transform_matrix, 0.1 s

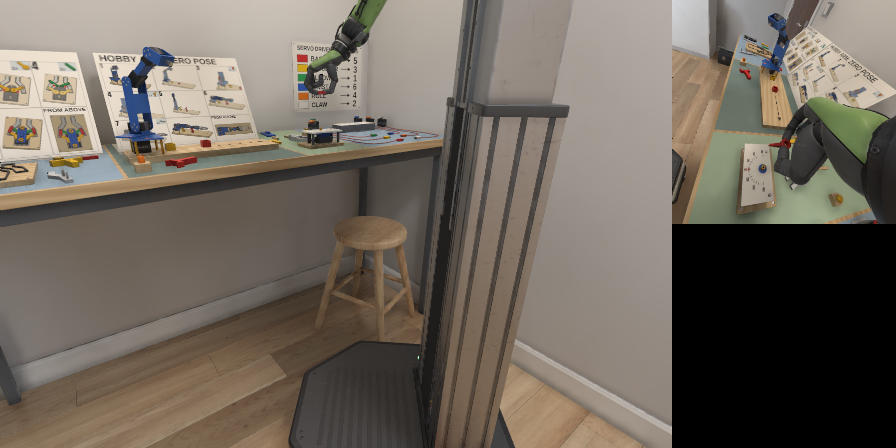R 252 -498 949, 3 15 -99, 97 25 6, 3, tips 18 34 106, 19 58 108, 6 45 63, -10 43 56. Base. Camera 91 654 990, 9 -93 -37, -100 -10 0
matrix: -0.258 0.966 0.025 0.252 0.956 0.251 0.154 -0.498 0.142 0.064 -0.988 0.949; gripper: 0.003; thumb: 0.018 0.034 0.106; index: 0.019 0.058 0.108; middle: 0.006 0.045 0.063; ring: -0.010 0.043 0.056
base: 0.000 0.000 0.000

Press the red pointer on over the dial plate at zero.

matrix: -0.258 0.966 0.025 0.253 0.956 0.251 0.154 -0.498 0.143 0.064 -0.988 0.924; gripper: 0.000; thumb: 0.019 0.040 0.103; index: 0.020 0.050 0.104; ring: -0.010 0.042 0.056
